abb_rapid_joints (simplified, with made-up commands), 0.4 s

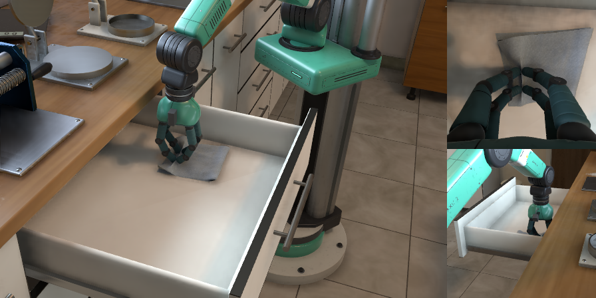R joints -21 54 70 0 56 -109, 624 222 753, 0 0 -100, -64 77 0, 1, tips 18 -9 146, 18 9 146, -18 9 146, -18 -8 146. Torso joints 656. Camera 1143 1090 1433, -50 -67 -55, -82 57 5
MoveAbsJ [-21.5,54.0,70.2,0.1,55.8,-108.6], v10, fine, tool0;
g_MoveTo 1.2;
Set_thumb [18.5,-8.6,146.3];
Set_index [18.4,8.6,146.3];
Set_middle [-18.4,8.6,146.0];
Set_ring [-18.4,-7.7,146.2];
Set_torso [655.7];

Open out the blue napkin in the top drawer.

g_MoveTo 11.0;
Set_thumb [18.5,-14.1,146.0];
Set_index [18.4,13.7,147.0];
Set_middle [-18.4,14.2,146.1];
Set_ring [-18.4,-13.5,146.2];
